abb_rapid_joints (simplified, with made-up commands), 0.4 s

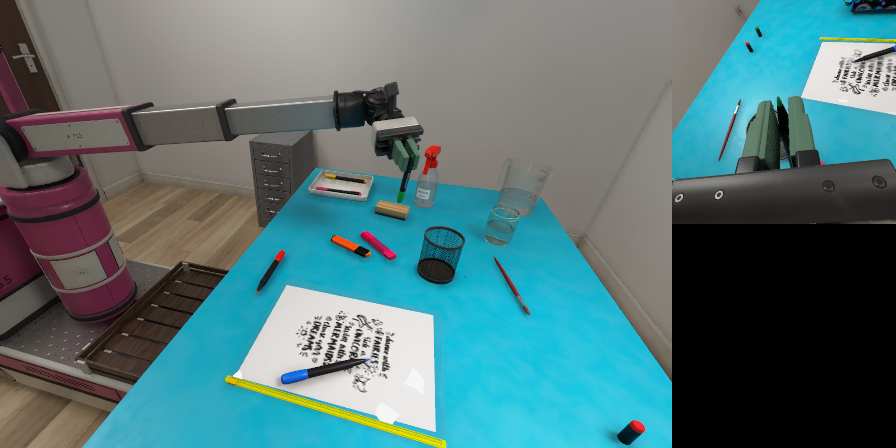R joints -7 98 221 246 -66 -73 -98, 1012 -35 241, 44 -82 -35, -89 -43 -11, 12. Camera 1009 -644 453, -19 83 -53, 97 24 3
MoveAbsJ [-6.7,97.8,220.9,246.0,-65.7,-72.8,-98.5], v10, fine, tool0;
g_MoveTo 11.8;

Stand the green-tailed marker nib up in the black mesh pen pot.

MoveAbsJ [-5.9,95.4,245.8,270.4,-78.3,-60.9,-101.0], v300, fine, tool0;
g_MoveTo 0.4;
